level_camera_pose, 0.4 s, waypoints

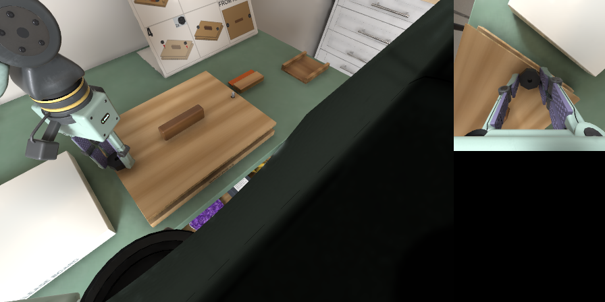R -216 344 220, 0 100 0, -97 0 25, 37. Base. Head -41 56. Camera 419, 0 83 56, 100 0 0
R446586305500600500403500525037 B500500500 E500500

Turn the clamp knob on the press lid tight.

R446586305500600500403500526057
